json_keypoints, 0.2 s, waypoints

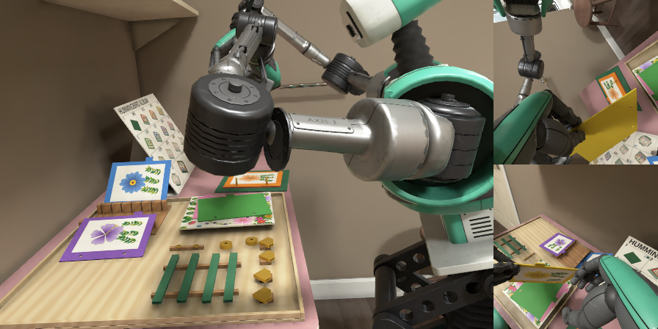R 524 -211 329, -30 28 -91, 83 55 -11, 38, tips 15 20 124, 21 73 125, 4 74 125, -12 75 122, -27 76 109. L 457 -90 295, 75 -45 -48, 61 76 24, 0, tips 16 -40 124, 22 -51 126, 4 -49 125, -13 -48 121, -27 -49 110. Base. Camera 166 824 385, 30 -92 -26, -95 -29 -7
{"right": {"points": [560.6, -244.7, 438.1, 500.1, -227.0, 332.0, 548.2, -195.4, 325.6], "thumb": [15.1, 20.3, 124.1], "index": [20.8, 72.7, 125.3], "middle": [4.3, 73.8, 125.1], "ring": [-12.3, 74.8, 121.7], "little": [-27.1, 76.0, 109.5]}, "left": {"points": [366.4, -36.1, 352.6, 462.7, -82.7, 297.4, 450.5, -97.8, 292.6], "thumb": [15.9, -39.5, 123.7], "index": [21.6, -50.5, 125.7], "middle": [4.5, -49.0, 124.6], "ring": [-12.7, -47.5, 120.9], "little": [-27.3, -49.0, 109.6]}, "base": [0.0, 0.0, 0.000]}

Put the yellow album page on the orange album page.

{"right": {"points": [572.1, -224.5, 429.5, 505.2, -208.0, 327.0, 550.5, -170.3, 320.6], "thumb": [15.2, 19.2, 124.3], "index": [20.8, 73.0, 125.5], "middle": [4.2, 74.2, 125.1], "ring": [-12.3, 74.0, 121.6], "little": [-27.0, 76.0, 109.5]}, "left": {"points": [365.3, -15.3, 349.3, 451.1, -76.6, 291.2, 437.1, -90.7, 288.8], "thumb": [20.0, -78.5, 100.7], "index": [17.7, -24.5, 111.7], "middle": [5.0, -37.8, 118.2], "ring": [-11.0, -42.8, 118.5], "little": [-27.2, -48.9, 109.6]}, "base": [-0.1, -0.1, -0.001]}
